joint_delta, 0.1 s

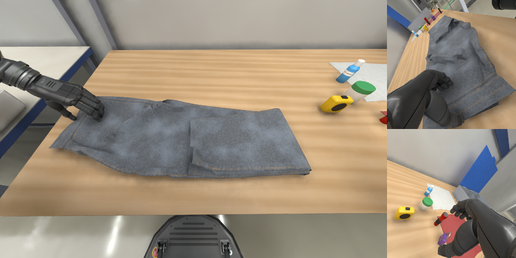R joints 135 97 -70 123 63 -102 49, 399 -527 202, 24 -20 -95, 73 -61 31, 78, tips 15 0 124, 21 93 126, 4 93 125, -13 93 122, -27 92 108. L joints 104 71 -75 86 124 -90 -72, 501 361 18, 0 -1 -100, 0 100 -1, 71, tips 15 -3 124, 21 -90 126, 4 -89 125, -13 -90 122, -27 -93 108. Torso joints 102. Base. Head 0 38. Camera 227 0 351, 56 0 -83, 0 -100 0

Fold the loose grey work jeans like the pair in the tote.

R500499501499500499500500t500500500i500500500m500500500r500500500l499503499 L498500498502498502500502t501500500i500499499m501498501r500500500 B500500500 E500500
